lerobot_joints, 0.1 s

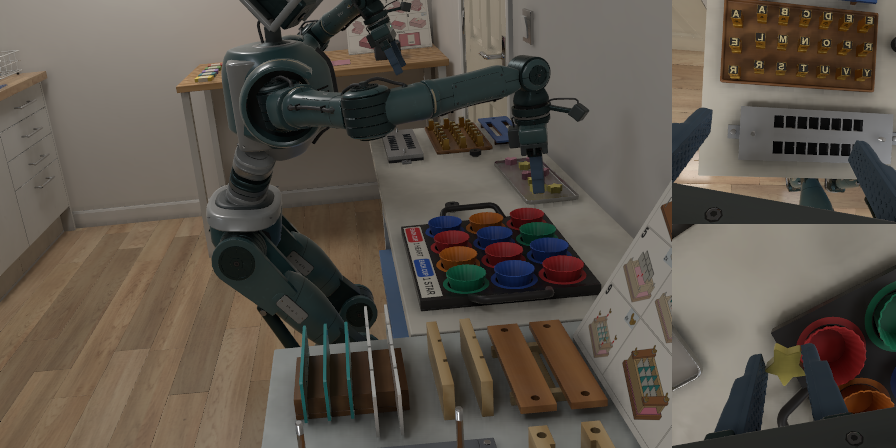R joints 99 61 -95 79 -88 90 -147, 524 -419 942, 9 -1 -100, -26 -97 -1, 29. L joints 122 82 -84 134 -75 98 -136, 336 299 1069, 37 -7 -93, -16 -99 1, 110. Torso joints 324. Base. Camera 174 -1753 1403, -3 94 -35, 100 -1 -10
{"right_j1.pos": 99.4, "right_j2.pos": 61.0, "right_j3.pos": -94.6, "right_j4.pos": 79.1, "right_j5.pos": -88.2, "right_j6.pos": 89.9, "right_j7.pos": -146.9, "right_grip.pos": 26, "left_j1.pos": 122.2, "left_j2.pos": 82.5, "left_j3.pos": -84.1, "left_j4.pos": 133.6, "left_j5.pos": -75.4, "left_j6.pos": 97.7, "left_j7.pos": -135.6, "left_grip.pos": 100, "t1.pos": 324.2, "forward.pos": 0.0, "left.pos": 0.0, "turn_left.pos": 0.0}

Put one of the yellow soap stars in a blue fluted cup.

{"right_j1.pos": 99.0, "right_j2.pos": 64.8, "right_j3.pos": -94.0, "right_j4.pos": 74.8, "right_j5.pos": -88.9, "right_j6.pos": 90.3, "right_j7.pos": -152.5, "right_grip.pos": 24, "left_j1.pos": 122.2, "left_j2.pos": 82.5, "left_j3.pos": -84.1, "left_j4.pos": 133.6, "left_j5.pos": -75.4, "left_j6.pos": 97.7, "left_j7.pos": -135.6, "left_grip.pos": 100, "t1.pos": 324.2, "forward.pos": 0.0, "left.pos": -0.2, "turn_left.pos": 0.0}
